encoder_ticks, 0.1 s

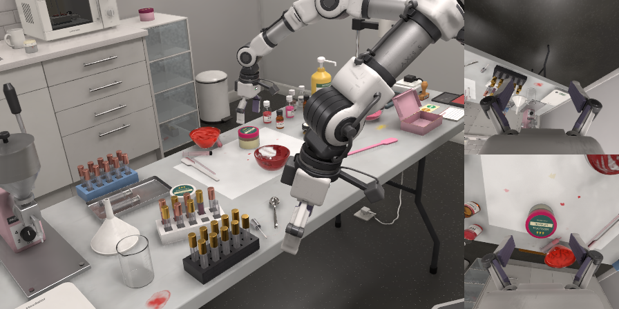R joints 107 45 49 -16 -48 9, 569 -691 106, 7 -6 -100, 68 73 0, 96. L joints 128 -8 80 21 -35 -41, 687 147 241, 23 -15 -96, 54 84 0, 96. Torso joints 665. Camera 894 770 717, -16 -88 -45, -97 21 -8
3271,2562,2611,1864,1497,2146,96,3504,1952,2961,2289,1653,1578,96,665

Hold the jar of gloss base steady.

3239,2557,2599,1891,1517,2132,96,3504,1952,2961,2289,1653,1578,96,666
